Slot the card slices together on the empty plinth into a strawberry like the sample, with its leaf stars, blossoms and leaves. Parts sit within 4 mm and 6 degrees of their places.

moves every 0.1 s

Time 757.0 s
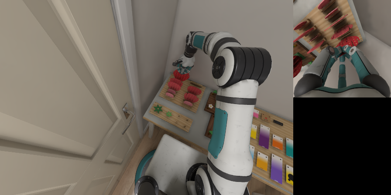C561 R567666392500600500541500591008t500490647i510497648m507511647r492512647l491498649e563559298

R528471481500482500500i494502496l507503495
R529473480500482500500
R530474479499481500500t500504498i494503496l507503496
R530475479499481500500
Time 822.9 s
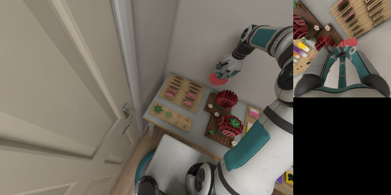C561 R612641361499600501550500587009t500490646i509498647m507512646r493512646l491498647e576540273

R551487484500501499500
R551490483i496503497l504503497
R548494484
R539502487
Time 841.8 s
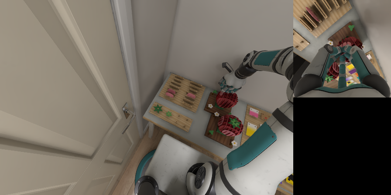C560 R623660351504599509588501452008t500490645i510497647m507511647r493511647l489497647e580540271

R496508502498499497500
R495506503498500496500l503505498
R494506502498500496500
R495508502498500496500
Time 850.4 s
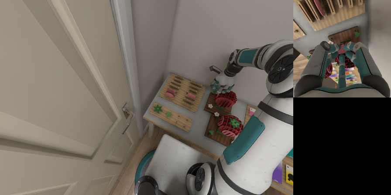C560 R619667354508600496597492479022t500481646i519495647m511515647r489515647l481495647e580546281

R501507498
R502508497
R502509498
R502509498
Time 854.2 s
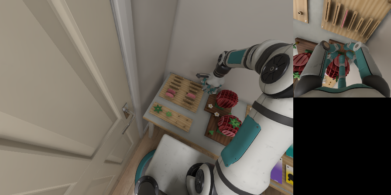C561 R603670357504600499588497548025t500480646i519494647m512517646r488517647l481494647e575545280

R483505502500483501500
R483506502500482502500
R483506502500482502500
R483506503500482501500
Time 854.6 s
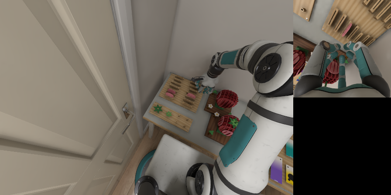C561 R595673358502600499572499570025t500480646i519494647m512517646r488517647l481494647e573545282

R484507502500482501500
R485508502500483502500
R486512502500487502500
R488515501501492501500
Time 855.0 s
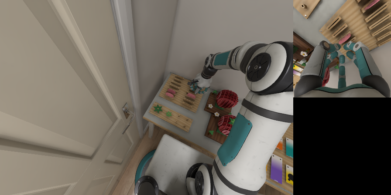C561 R588677360500600499552500585025t500480646i519494647m512517646r488517647l481494647e571547285

R493514500501496500500
R499510499
R501505499
hold
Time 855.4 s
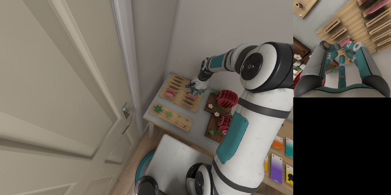C561 R586682360500600500549500587025t500480646i519494647m512517646r488517647l481494647e571549287

hold
hold
R500507499500500501500
R500516499
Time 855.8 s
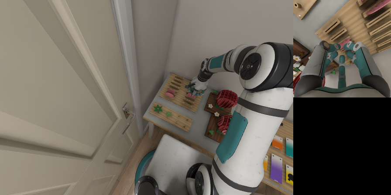C560 R586685360499600500549500587025t500480646i519494647m512517646r488517647l481494647e571550288

R501519499
R501516499
R500512498
R500508499
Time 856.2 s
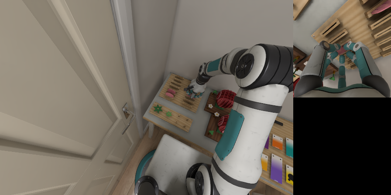C561 R586691360499600500549500587025t500480646i519494647m512517646r488517647l481494647e572554292

R500504498
hold
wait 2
Rt500501500i498501500m499499500r501498500l502500500
Rt500504500i495502500m497497500r503496500l505501500
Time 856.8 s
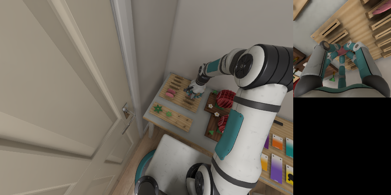C561 R586692360499600500549500587024t500480646i519494647m512516646r488516647l481494647e572554293

Rr503496500
Rt500505500i494501499m497496500r503496499l505502499
Rt500505500i494501499m497496500r503495499l506502499
Ri495501500m498496500r503496500l505502500
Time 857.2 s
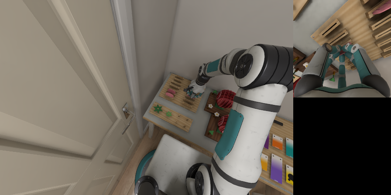C561 R586692360499600500549500587013t500486647i512495647m509512647r491512647l487495647e572554293

Rt500505500i495502500m497496500r502498500l504502500
Rt500505500i495502500m500499500r500501500l505502500
Rt500505499i493503500r499501499l506502499
Rt500506499i492503501l507502500
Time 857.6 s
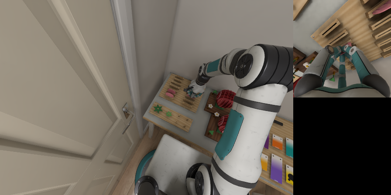C561 R586692360499600500549500587011t500489648i510497648m508512647r492513647l489497648e572554293

Rt500507499l508502501
hold
R501497499t500505497i491502495m497494497r503495498l508502495
R501487499t500505495i490502493m496493496r503495497l508502492
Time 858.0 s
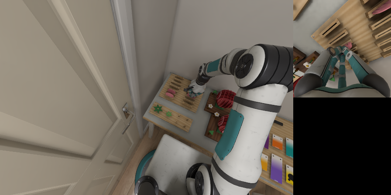C561 R586692360499600500549500587012t500490649i509498651m508513648r491514647l491498651e572554292

R501476499500499500500t500505496i491502494
R504473497500492500500m497494497
R507476496500484500500r502496498
R510480496500481500500t500504497l507502496
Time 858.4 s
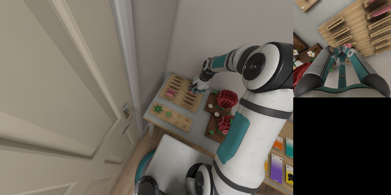C561 R588681359499600500534500594010t500490648i508498650m507512647r492512646l491498648e572549287

R512482495500481500500
R514482494500482500500i492503496
R515482493500482500500i493503496
R515483493500481500500l506503496
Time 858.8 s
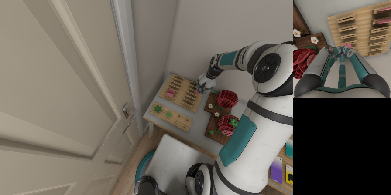C561 R594674358499600500510500600010t500489647i508498650m507512647r492512646l491498648e573545282

R516484493500481500500
R516484494500481500500i493504496
R516485494500481500500t500504497
R516485493500481500500
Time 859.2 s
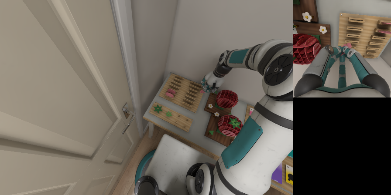C561 R601666355499600500477500597010t500489646i508498649m507512647r492512646l491498647e575543278

R517485493500481500500i494504496
R517485493500482499500t500503498
R517486493500482499500
R518486492500481500500
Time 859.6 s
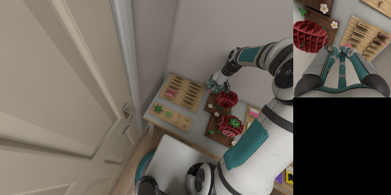C561 R609660352500600500450500587010t500489646i508498649m507512647r492512646l491498647e576541274

R518486493500481500500
R518486493501481500500l505503497
R517487492500481500500
R518488492500482500500
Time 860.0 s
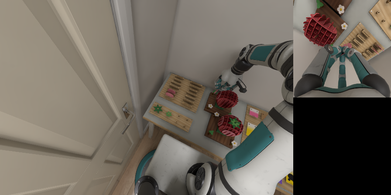C560 R617655349500600500427500568010t500489646i508498649m507512647r492512646l491498647e578540271

R519488493500482500500i494505497
R524485491500484500500t500503498
R529483489500487500500
R538482485500493500500
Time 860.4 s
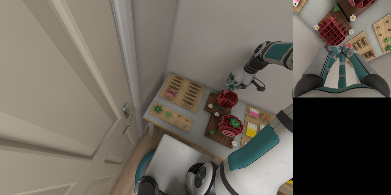C560 R628648345499600500414499551010t500489646i508498650m507512647r492512646l491498647e581539268

R545483483
R548492482
R544503483i495505496l505504497
R530516488t500503498
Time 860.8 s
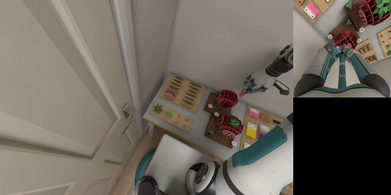C560 R646646339499600500414499550010t500489646i508498649m507512647r492512646l491498647e588541267

R515524494
R505521497500500499500
R501513498
R499505499
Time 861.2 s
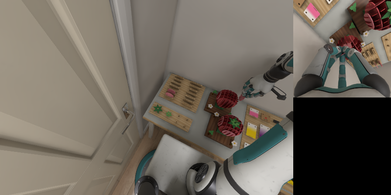C561 R650655337500600500414500550010t500489646i508498649m507512647r492512646l491498647e591544269

R500501499i495505497
hold
R500499499
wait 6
R501500502496499500500
